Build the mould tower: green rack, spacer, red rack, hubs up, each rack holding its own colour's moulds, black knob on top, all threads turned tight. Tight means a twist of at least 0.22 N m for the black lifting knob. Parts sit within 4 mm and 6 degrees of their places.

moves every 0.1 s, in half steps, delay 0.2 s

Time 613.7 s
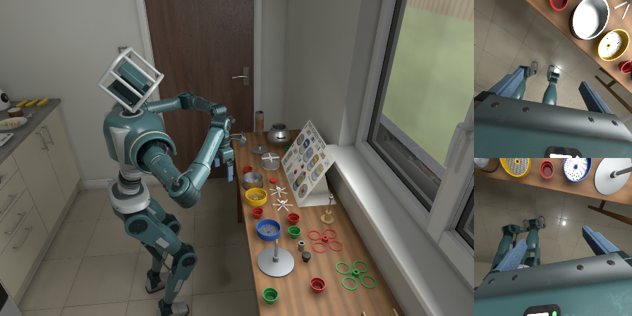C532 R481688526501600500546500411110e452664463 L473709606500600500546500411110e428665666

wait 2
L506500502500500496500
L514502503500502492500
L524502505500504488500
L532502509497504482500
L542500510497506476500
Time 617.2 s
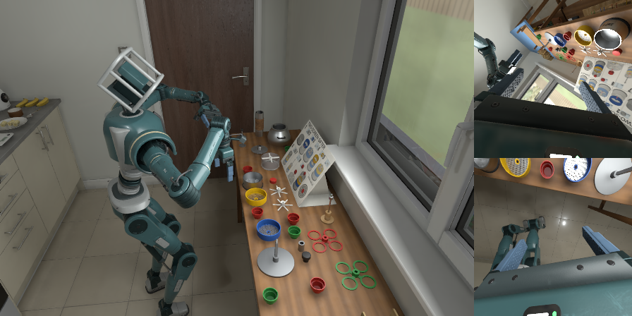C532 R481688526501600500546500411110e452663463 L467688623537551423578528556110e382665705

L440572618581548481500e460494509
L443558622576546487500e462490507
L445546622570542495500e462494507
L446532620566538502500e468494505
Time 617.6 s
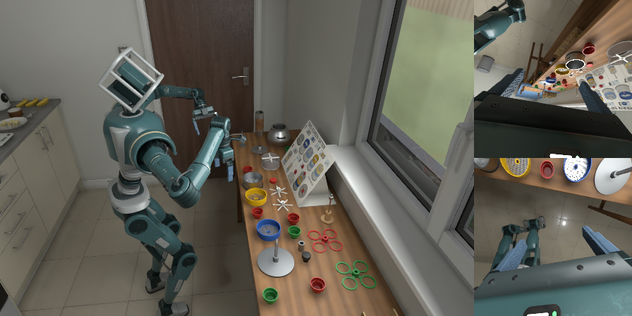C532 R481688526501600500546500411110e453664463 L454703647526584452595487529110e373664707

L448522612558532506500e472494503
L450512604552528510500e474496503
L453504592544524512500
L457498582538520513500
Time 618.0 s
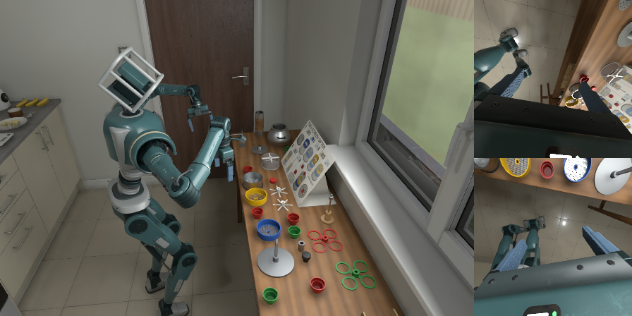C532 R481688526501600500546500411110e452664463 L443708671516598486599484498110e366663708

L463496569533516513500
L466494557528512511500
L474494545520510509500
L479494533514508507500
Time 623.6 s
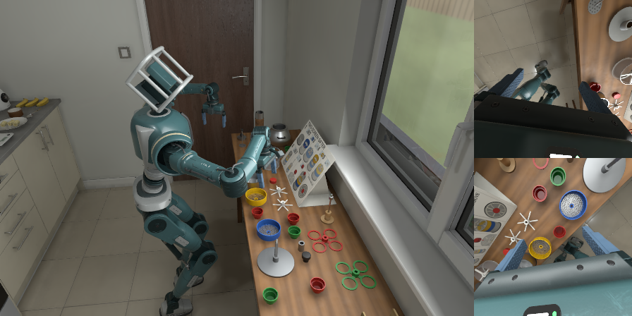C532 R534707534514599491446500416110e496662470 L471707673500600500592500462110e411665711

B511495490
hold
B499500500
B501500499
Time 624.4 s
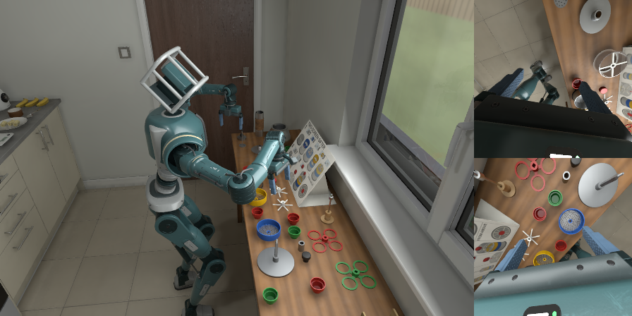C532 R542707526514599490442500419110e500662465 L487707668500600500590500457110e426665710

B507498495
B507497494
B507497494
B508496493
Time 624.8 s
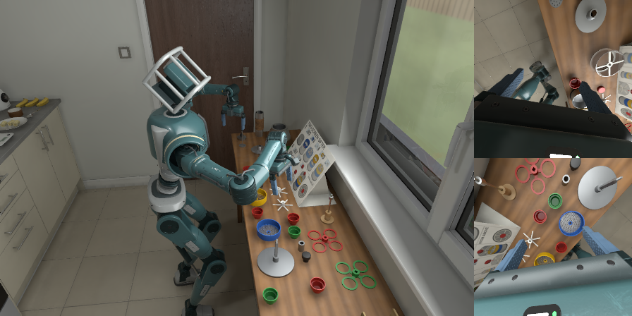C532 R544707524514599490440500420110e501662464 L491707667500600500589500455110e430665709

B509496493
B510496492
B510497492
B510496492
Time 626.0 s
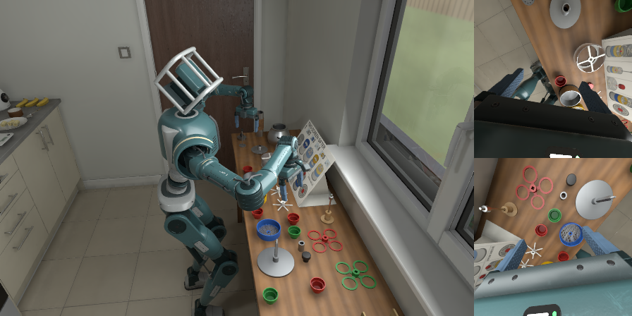C532 R553707513513599489435500424110e506662456 L510707659500600500586500449110e453665706

B509496492
B509497493
B509497493
B508497494
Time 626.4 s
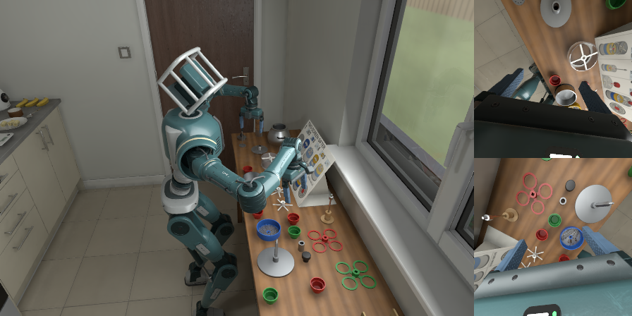C532 R555707510513599489433500425110e508662453 L516707657500600500585500447110e460665705

B507497495
B506497495
B505498495
B505498496
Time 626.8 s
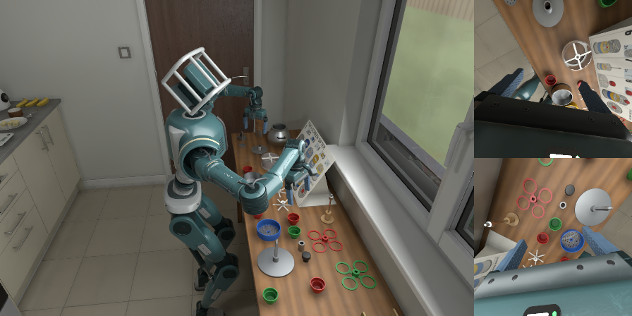C532 R558707507513599488432500427110e509662452 L520707655500600500584500446110e465665703

B504499497
B503499498
B502499498
hold
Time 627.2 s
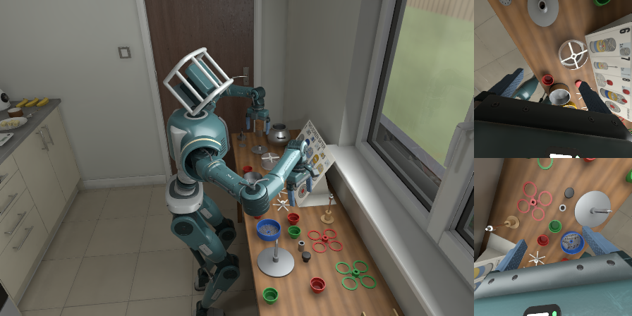C532 R559707505512599488431500427110e510662451 L524707653500600500583500445110e468665703

hold
hold
hold
hold
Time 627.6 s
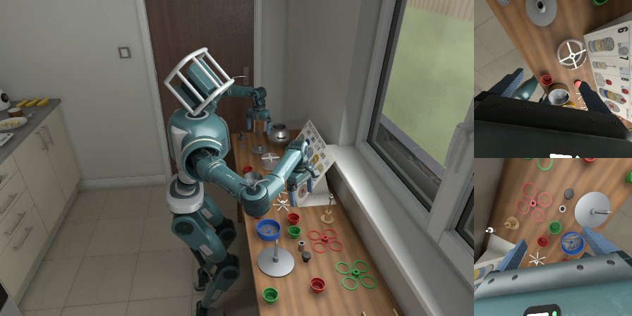C532 R559707505512599488431500428110e510662450 L524707653500600500583500445110e469665703

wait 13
R513514485499504498460
R528528470497508499460
R545546454497514497460
R556558443496518495460
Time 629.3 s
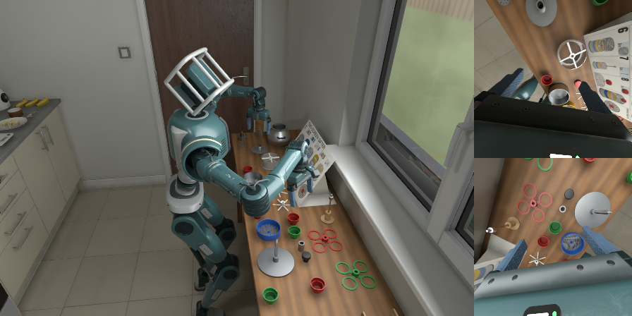C532 R562710502513598487429500429099e509663450 L524707653500600500583500445110e469665703

R561568434493522494460
R562570431493522494461
R563572431493522494500
R562570431493522494500
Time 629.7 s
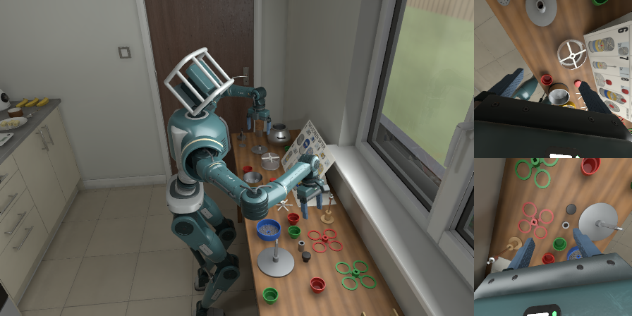C532 R572721491513597482421499439067e510668450 L524707653500600500583500445110e469665703

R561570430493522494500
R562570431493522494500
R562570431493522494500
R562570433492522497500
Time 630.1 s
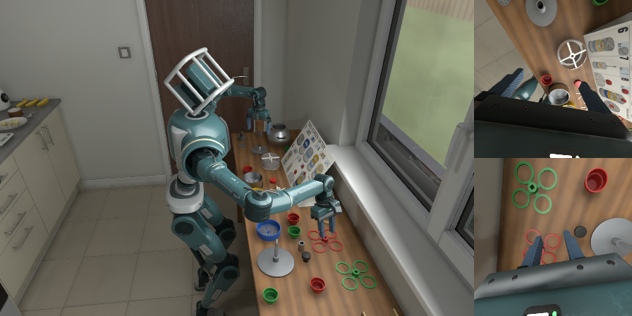C532 R585736476513596476412500452042e514672454 L524707653500600500583500445110e469665703

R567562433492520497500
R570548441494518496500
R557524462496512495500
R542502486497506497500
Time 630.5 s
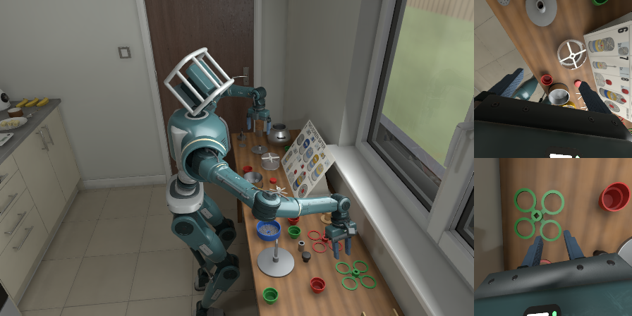C532 R598749462510594469406499466042e523679464 L524707653500600500583500445110e469665703

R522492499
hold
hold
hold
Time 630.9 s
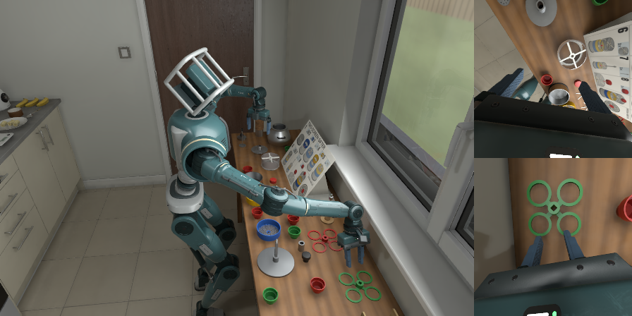C532 R605750459510594467405499470042e527680470 L524707653500600500583500445110e469665703

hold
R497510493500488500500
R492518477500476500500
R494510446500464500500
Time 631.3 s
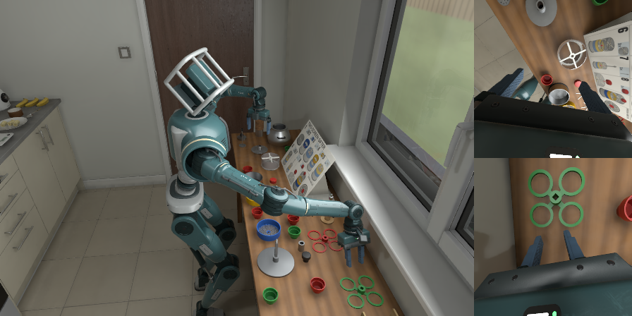C532 R605751458511594467406500467042e527680469 L524707653500600500583500445110e469665703

R500496426500460500500
R503488431500472500500
R502490451
R502494475
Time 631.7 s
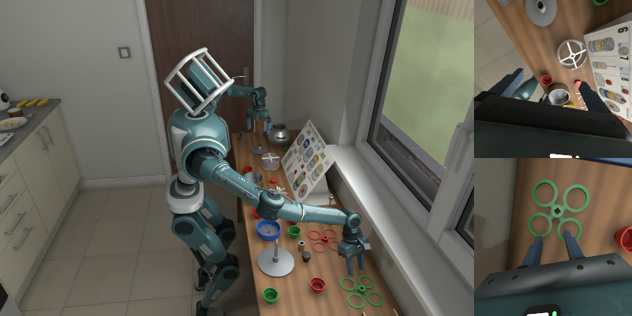C532 R604751446518594470416499446042e522680463 L524707653500600500583500445110e469665703

hold
hold
hold
hold
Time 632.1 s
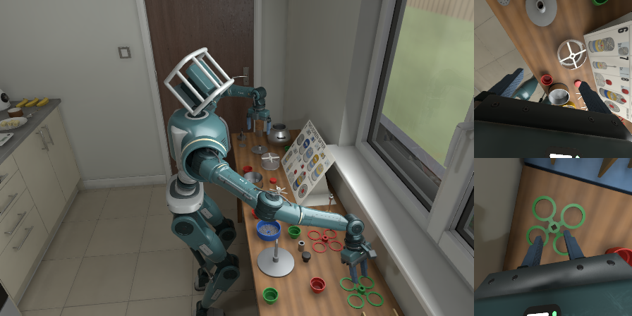C532 R604751442519594470416499445042e522680462 L524707653500600500583500445110e469665703

R505516487
R508534474
R510548474
R509548481
R507530490
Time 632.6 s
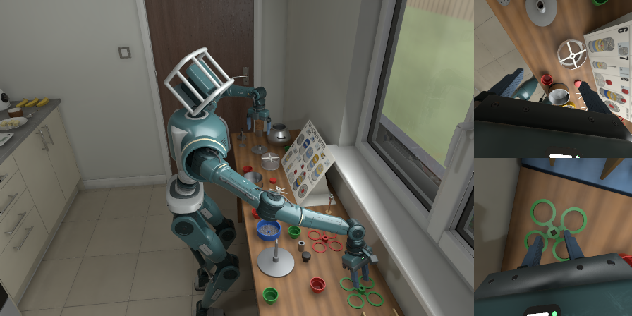C532 R606757439518594470416499445042e525683467 L524707653500600500583500445110e469665703

hold
hold
R499500498500500500478
hold
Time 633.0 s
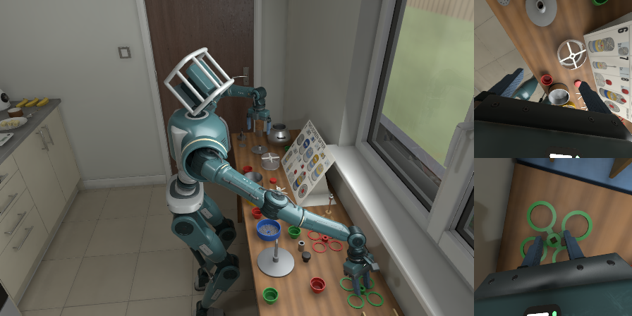C532 R607760437519594470416499445042e527686472 L524707653500600500583500445110e469665703

hold
hold
hold
hold
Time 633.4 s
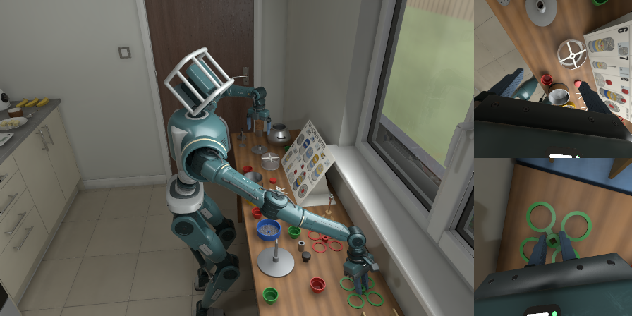C532 R607760437519594470416499445025e527686472 L524707653500600500583500445110e469665703

R501500502500500500494
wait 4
R500484500
R497464499
R494438496
R486426498
R471420498
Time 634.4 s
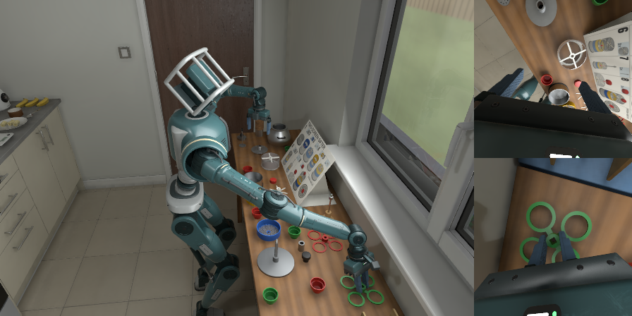C532 R606756437519594470416499445025e525682467 L524707653500600500583500445110e469665703

R452424495
R434442494
R427464493
R436484493
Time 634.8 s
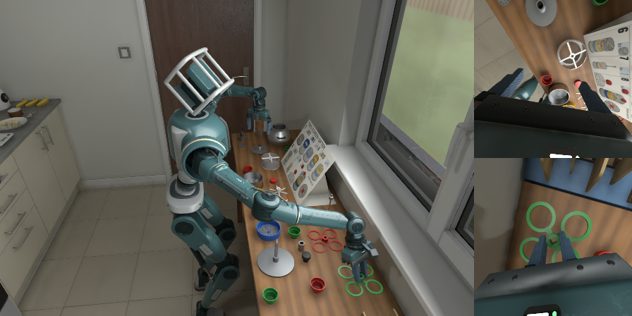C532 R599740437519594470416500445025e513674453 L524707653500600500583500445110e469665703

R452492495
R474498496
R491500500
hold
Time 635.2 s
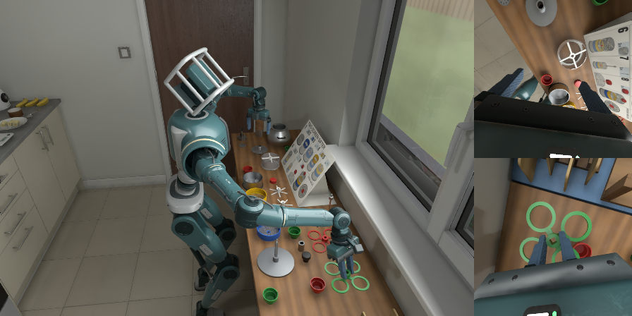C532 R587736435519594470416500445025e503672446 L524707653500600500583500445110e469665703

hold
R500500500
B500501500
B501503499
B501506499
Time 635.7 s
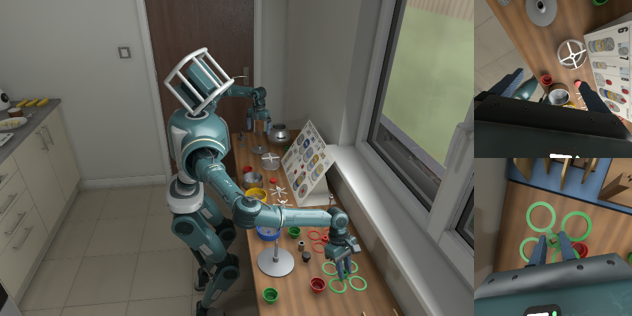C532 R587736435519594470416500445025e503672446 L524707653500600500583500445110e469665703

B502508499
B502509499
B502509498
B502510498
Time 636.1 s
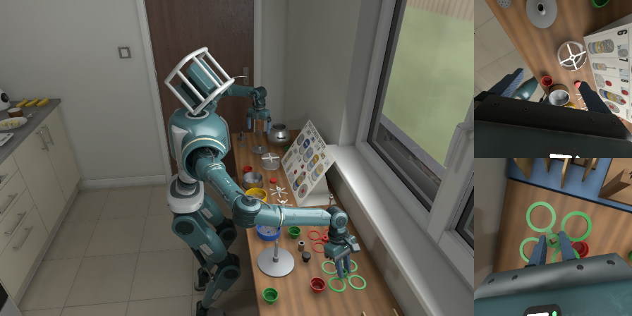C532 R587736438519594470416500445025e503672449 L524707655500600500583500445110e469665706

B502509498
B502508499
B501506499
hold
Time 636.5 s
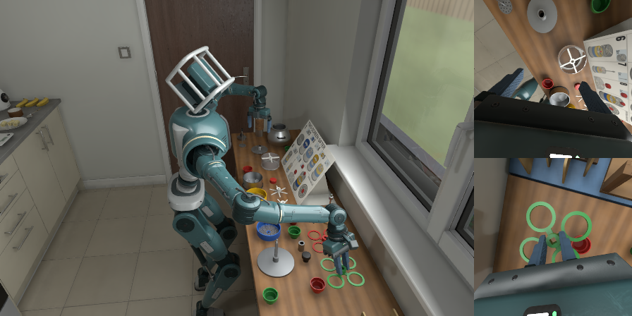C532 R587736441519594470416500446025e503672452 L525707659500600500583500444110e471665709

hold
hold
hold
hold
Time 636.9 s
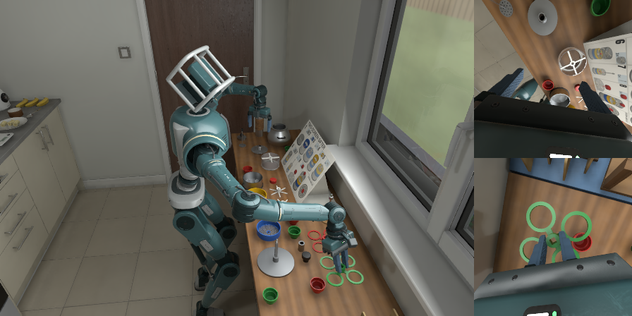C532 R586736442519594470416500446025e502672453 L525707660500600500583500444110e471665710

hold
hold
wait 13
R498480501
R492460506500502500500
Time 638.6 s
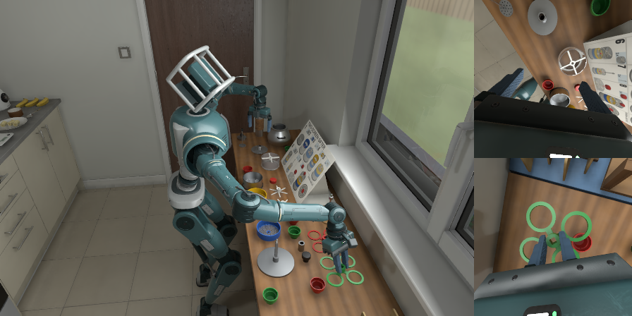C532 R586736442519594470416500446025e502672453 L525707660500600500583500444110e471665710

R463450521500514500500
R432458535500528500500
R411468547500540500500
R403480552500546500500
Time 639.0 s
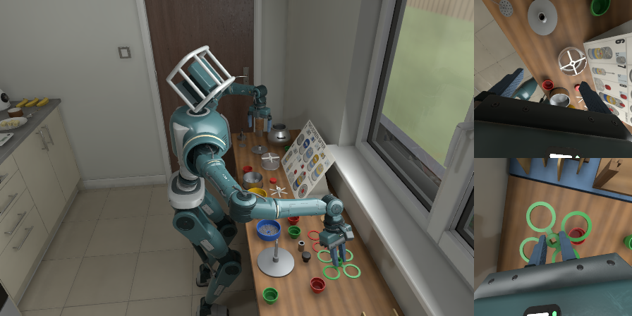C532 R580728446516594469411500454025e497669450 L526707660500600500583500444110e471665710

R399488554501548502500
R398492555501548502500
R398494555501548502500
R399496554501546502500
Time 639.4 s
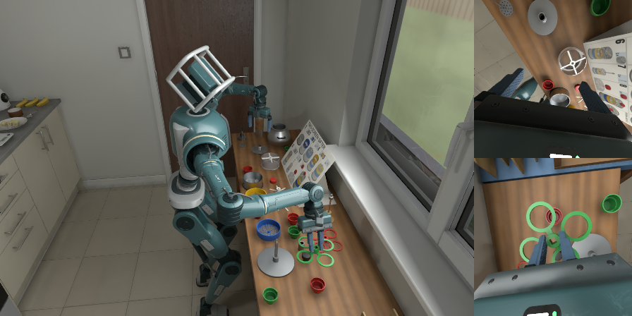C532 R557724458504594465401501489025e487668446 L525707660500600500583500444110e471665710

R399498554501546502500
R405498552501542502500
R423500543501528502500
R446500531501514502500
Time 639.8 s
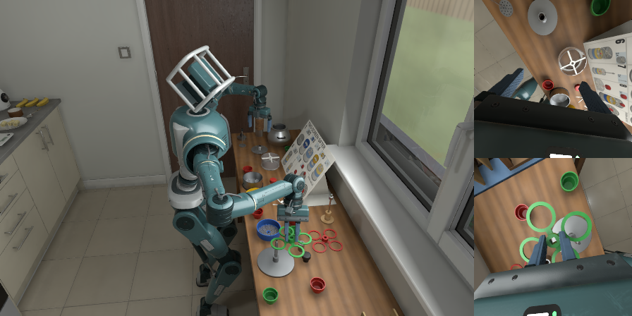C532 R539724468495594466401501516025e480667445 L525707660500600500583500444110e471665710

R470500516
R487500506
hold
hold
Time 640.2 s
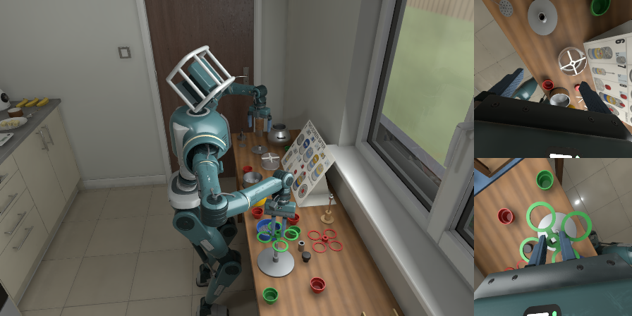C532 R532724472492594466403500523025e477667444 L525707660500600500583500444110e471665710

hold
R501504502498512501500
R499508503498524501500
R499514503500526500500
R499518503499520498500
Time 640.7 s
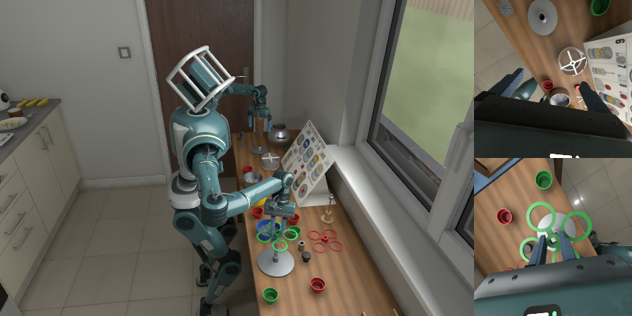C532 R532724472490594466404500528025e479667444 L525707660500600500583500444110e471665710

R499524503500512500500
R501526502500504500500
R500518500
R500508500
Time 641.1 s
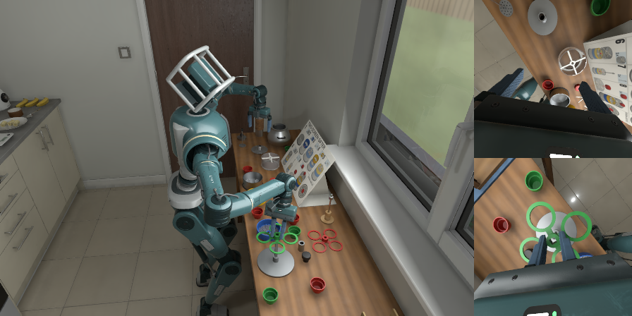C532 R532729473486594468408500539025e481668445 L525707660500600500583500444110e471665710

hold
hold
hold
R499504498
R499508498
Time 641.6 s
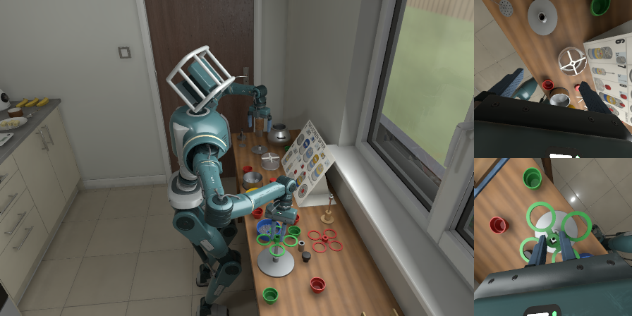C532 R532730473486594468408500539025e481668445 L525707660500600500583500444110e471665710

R499512498
R500512500
R500512500
R498512501
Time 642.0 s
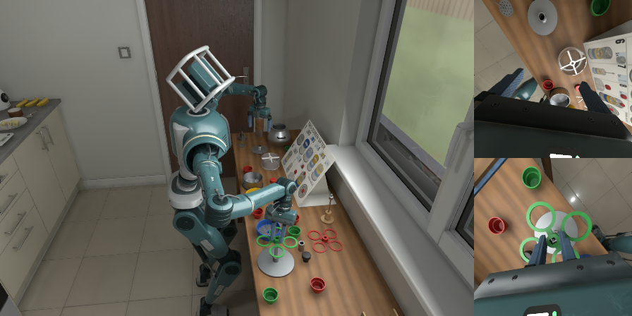C532 R532732472486594468408500539025e481668445 L525707660500600500583500444110e471665710

R500510500
R500500500
hold
hold
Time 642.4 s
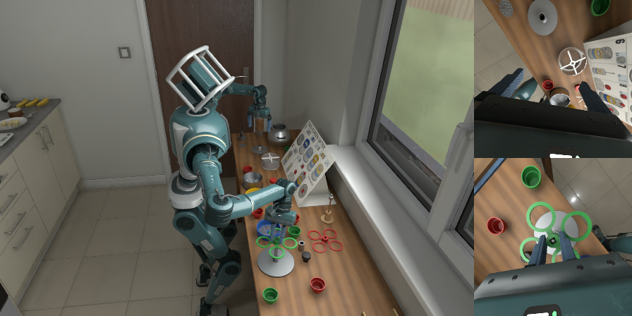C532 R532733472486594467408500539025e481668445 L525707660500600500583500444110e471665710

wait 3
R501500502
R501496502500492500500
R503492501500482500500
R503490501502478499500
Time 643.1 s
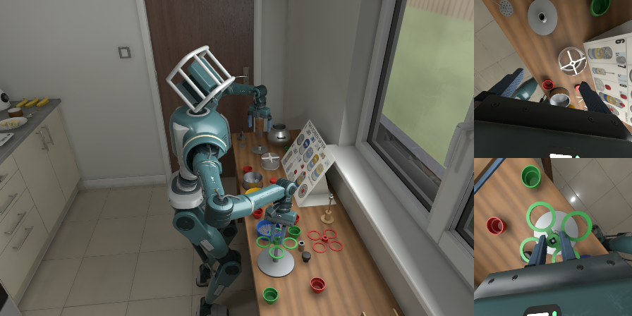C532 R532733472486594468408500539025e481668445 L525707660500600500583500444110e471665710

R501498502
R500506500500496500500
R500512500
R500512500
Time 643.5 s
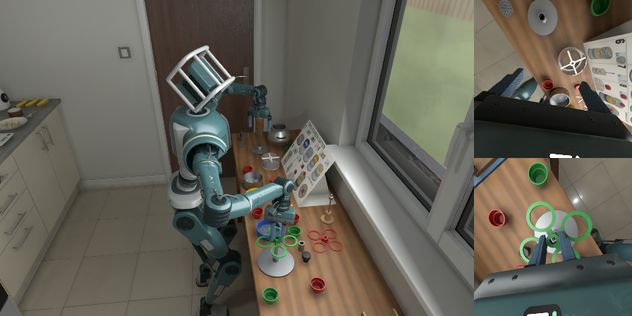C532 R532732473490594467404500528025e480668444 L525707660500600500583500444110e471665710

R501512502
hold
hold
hold
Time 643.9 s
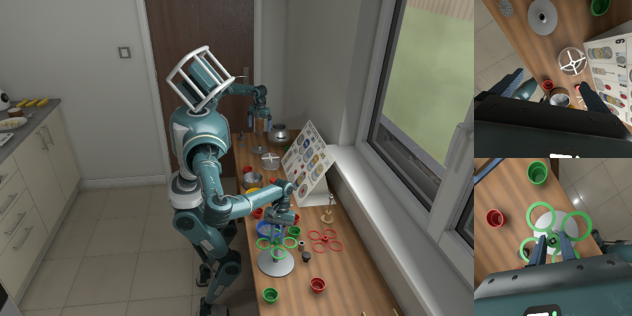C532 R532734472490594466404500528025e480668445 L525707660500600500583500444110e471665710

R501518502
R501538502
R500554500
R500556500
